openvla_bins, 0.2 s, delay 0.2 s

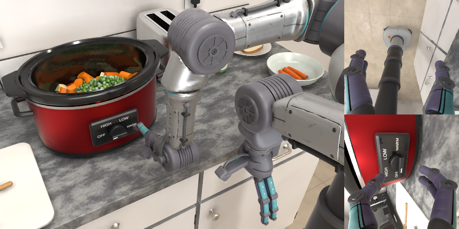R -74 56 771, -50 -10 86, 34 89 30, 43, tips 0 -28 96, 8 27 97, -8 27 97. L 114 119 501, -1 78 63, -49 -55 67, 83, tips 0 50 96, 8 -49 97, -8 -49 97. Camera 658, 1 -78 -63

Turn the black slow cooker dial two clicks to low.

123 131 127 150 121 147 133 128 128 128 128 128 128 128 128 128 128 128 128 128 128 128 255 128 128 128 128 128 128 128 128 128
